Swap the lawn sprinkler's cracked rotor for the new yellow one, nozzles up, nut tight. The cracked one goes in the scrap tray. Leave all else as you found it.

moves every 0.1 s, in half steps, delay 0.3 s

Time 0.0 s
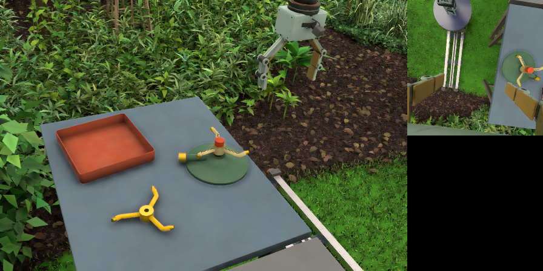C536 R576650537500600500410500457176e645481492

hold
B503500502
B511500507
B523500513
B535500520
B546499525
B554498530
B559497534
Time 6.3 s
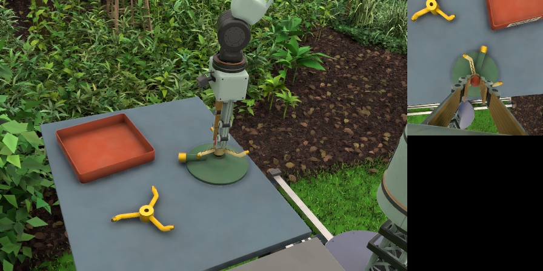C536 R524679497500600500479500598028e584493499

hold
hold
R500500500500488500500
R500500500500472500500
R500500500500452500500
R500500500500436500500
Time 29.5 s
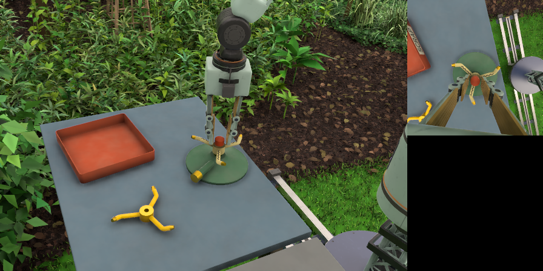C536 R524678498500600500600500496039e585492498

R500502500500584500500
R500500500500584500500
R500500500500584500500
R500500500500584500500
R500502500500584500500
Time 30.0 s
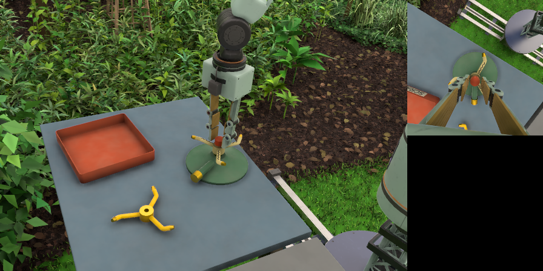C536 R524678498500600500569500428039e584492498

R500502500500584500500
R500500500500584500500
R500500500500568500460
R500500500500534500500
hold
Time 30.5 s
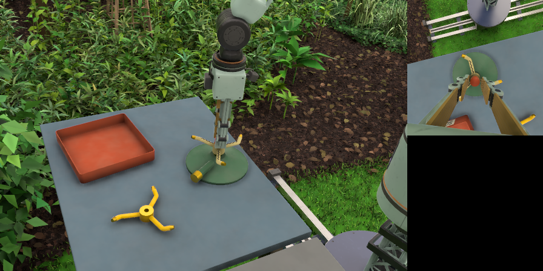C536 R524678498500600500506500400039e584492498

R500500500500500500500
hold
hold
R500500498500484500500
R500500498500452500500
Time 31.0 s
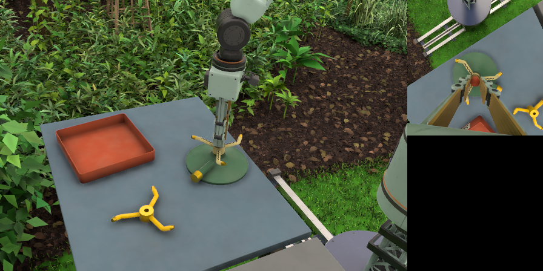C536 R524678498500600500475500403028e584492499

R500500498500426500500
R500500500500416500500
R500498500500414500500
R500496498500414500500
R500496498500416500500
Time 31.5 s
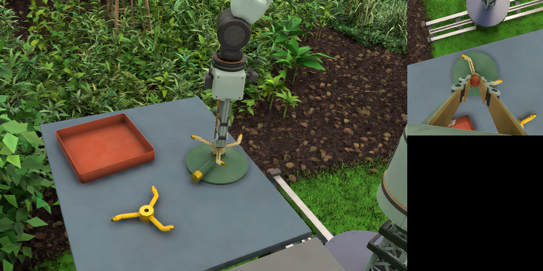C536 R524678498500600500513500401027e584492498

R500494498500416500500
R500494500500416500500
R500492498500416500500
R498492500500422500500
R498492500500448500500
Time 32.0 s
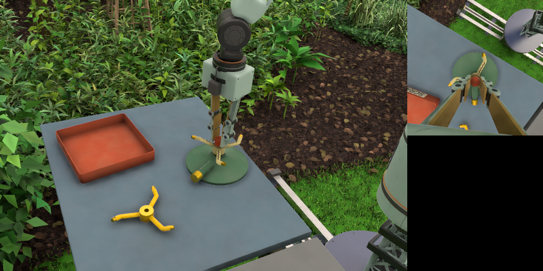C536 R524678498500600500578500438027e584492498

hold
hold
hold
R500492500500466500500
R500492500500432500500
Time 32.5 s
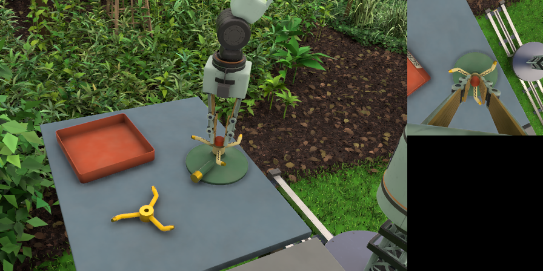C536 R524678498500600500598500479027e584492498

R502492498500416500500
R502492498500416500500
R500492500500416500500
R500492500498416500500
R500492500498416500500
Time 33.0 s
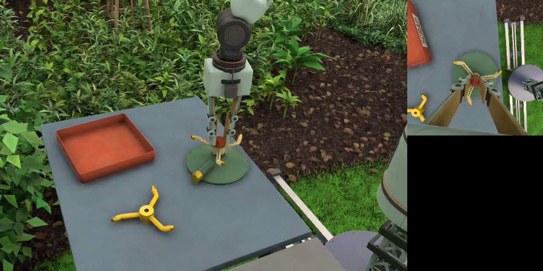C536 R524678497500600500597500526027e584492498

R500492500500416500500
R500492500500416500500
R502492500500416500500
R502492500500438500500
R500492500500472500500
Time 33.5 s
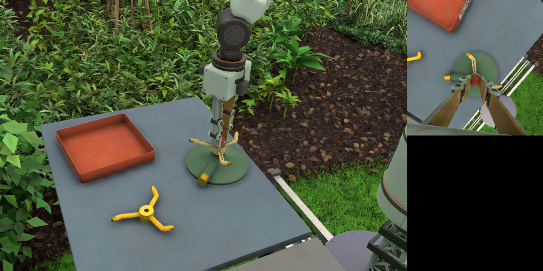C536 R523678497500600500551500586027e584492498

hold
hold
R500492500498500500512
hold
hold
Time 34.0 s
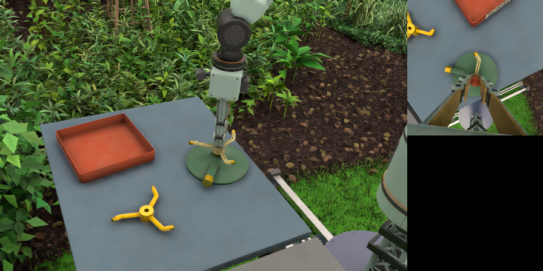C536 R524678497500600500518500598027e584492498

hold
R500504500500508500500
R502502500500538500500
R500502500500568500500
R500502500500582500500
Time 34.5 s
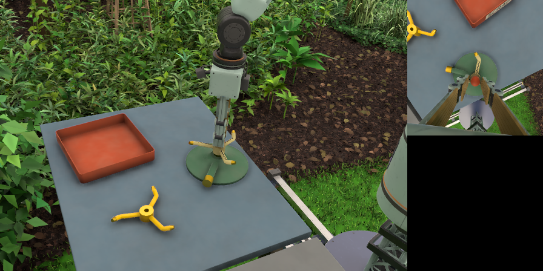C536 R524677497500600500518500598039e585491499

R500502500500584500500
R500500500500584500500
R500500500500584500500
R500500500500584500500
R500502500500584500500
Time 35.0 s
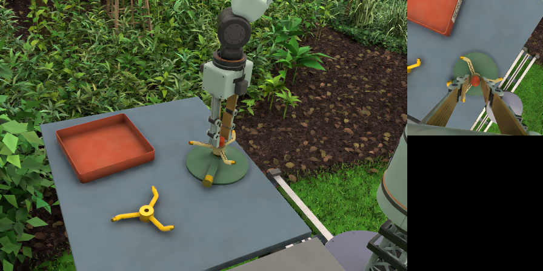C536 R524677497500600500567500574040e585491499

R500500500500584500500
R500500500500584500500
R502500500500584500500
R500502500500584500500
R500502500500584500500
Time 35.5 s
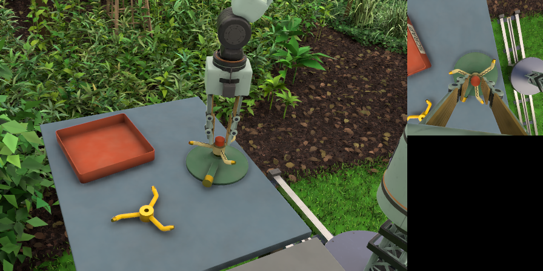C536 R524677497500600500600500506039e585492499

R500500500500584500500
R500500500500584500500
R500500500500584500500
R500502500500584500500
R500502500500584500500
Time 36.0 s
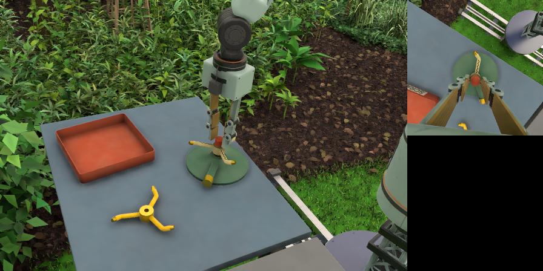C536 R524678498500600500575500434039e585492498

R500500500498582500500
R500500500498582500500
R500500500500570500460
R500502500500540500500
hold
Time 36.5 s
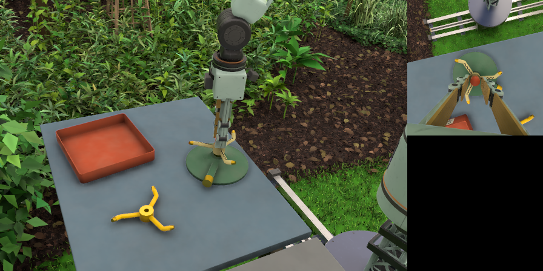C536 R524678498500600500501500400039e585492498

hold
hold
hold
R500498500500500500500
hold
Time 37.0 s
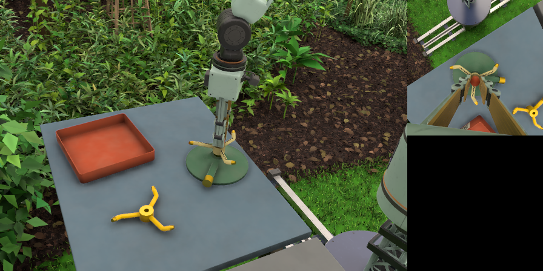C536 R524678498500600500476500403028e584492499

R500498500500488500500
R500498500500456500500
R500498500500428500500
R500498500500416500500
R500498500500416500500
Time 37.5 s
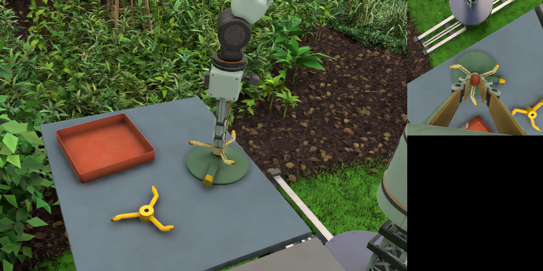C536 R524678498500600500482500402027e584492498

R500496500500416500500
R500494500500416500500
R500494500500416500500
R500492500502416500500
R500494502500416500500
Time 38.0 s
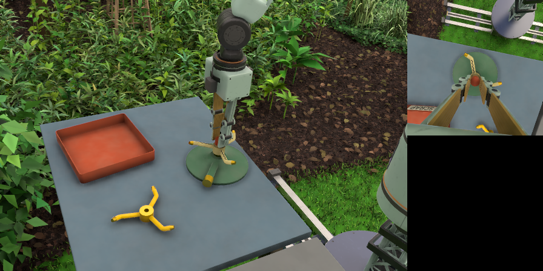C536 R524678497500600500555500416027e584492499

R500498500500420500500
R500500500500446500500
hold
hold
hold
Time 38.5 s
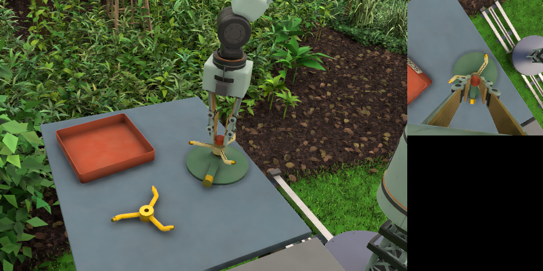C536 R524677497500600500597500475027e585491499

R496484502500496500500
R491466507500492500500
R470452519500482500500
R448456531500472500500
R429474540500466498500
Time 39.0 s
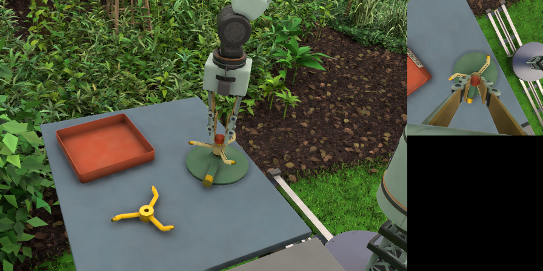C536 R523675498500600500598500481027e586491499

R420490545500466500500
R412504548500466502500
R414508550502466504500
R416518550502466504500
R422530547502466504500
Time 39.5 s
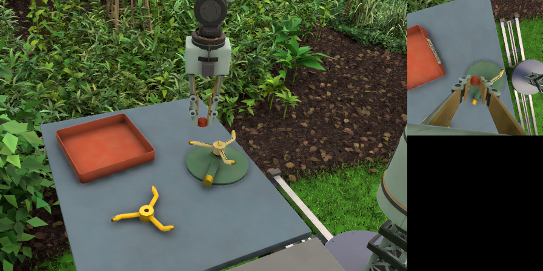C536 R507667507501600499600499507027e585492504

R437554538500466504500
R454576524500466504500
R475592514501466506500
R490594505503466506500
R500584500503470506500
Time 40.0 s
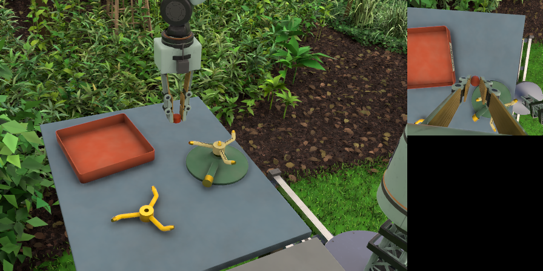C536 R489673517502600499594498535027e572506511

R502568498500476504500
R502546500500486502500
R500528500500494502516
R502512500
R502506500500500500500
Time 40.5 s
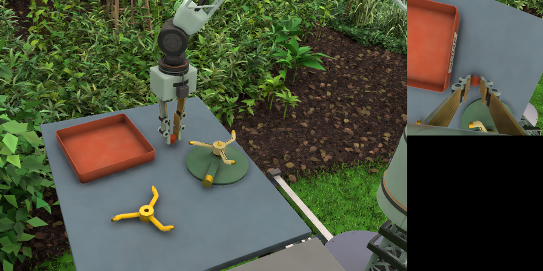C536 R486696519500600500579500561027e562520512

hold
hold
hold
hold
hold
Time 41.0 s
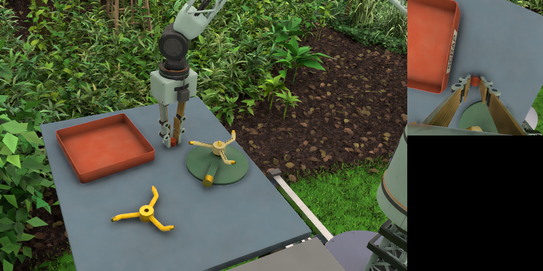C536 R486698519500600500579500562029e560522512

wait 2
R500470500500500500508
R500436500500498500500
R500404500500490500500
R502394498500484498500
R515394491500480498500
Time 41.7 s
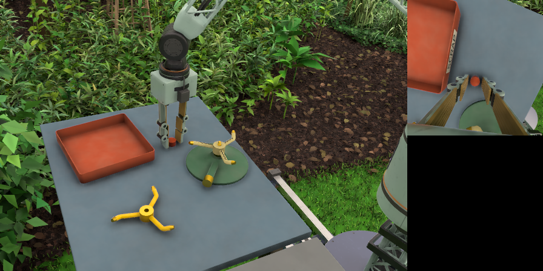C536 R486697519500600500579500562046e561521512

R534402481500480498500
R563436464500480498500
R584466450500480498500
R597490443500480498500
R601498441500480496500
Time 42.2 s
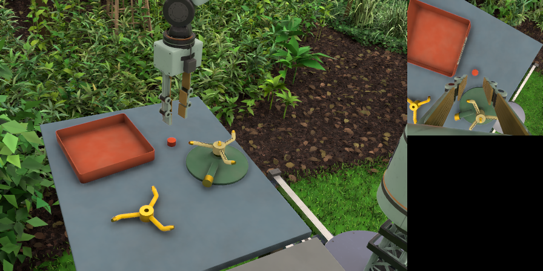C536 R490671517499600500570501572051e574503510

R599506443500480496500
R592512446500480496500
R569524462500482496500
R540532476498486496500
R517528490497492494500
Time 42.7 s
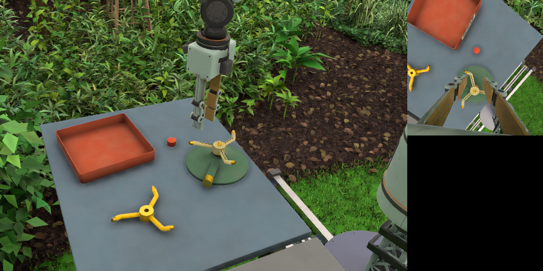C536 R513667503498600501556501583052e588489502

hold
hold
hold
R500512500500478500500
R500526500500458500500
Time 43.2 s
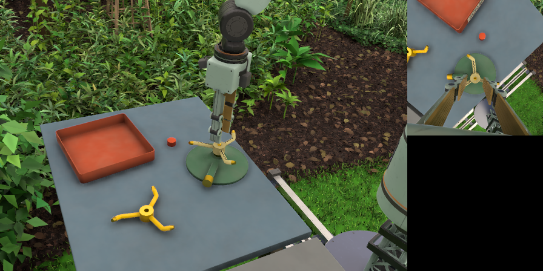C536 R524672498499600500547500588051e588488498

R500534498500462500500
R500534500500480500500
R500530500
R500526500500498500479
R502514500
